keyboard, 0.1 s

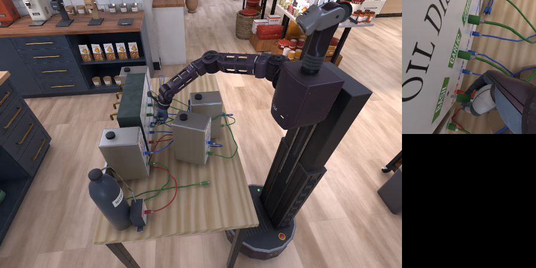R -254 794 849, -44 60 -67, 5 76 65, 6, tips 11 27 104, 14 52 106, 5 38 52, -8 36 47, -19 36 43. Base. Camera 1830, 0 71 70, 100 0 0

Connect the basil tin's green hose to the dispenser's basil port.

> a2 e1 x6
